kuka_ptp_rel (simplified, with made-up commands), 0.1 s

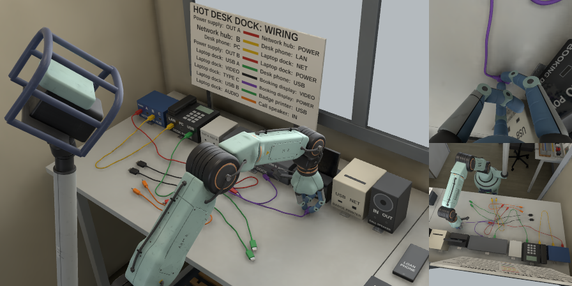R joints 9 27 71 2 68 -1, 585 -92 18, 1 -1 -100, 99 -15 1, 19, tips 0 28 102, 10 4 145, -11 8 145. Torso joints 41. Base. Camera -501 -759 1179, 59 56 -58, 65 -76 -7

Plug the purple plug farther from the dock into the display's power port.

GRIP(30.0)
SET_index({index_x 10.3, index_y 3.5, index_z 1.3})
SET_middle({middle_x -9.2, middle_y 3.3, middle_z 1.3})
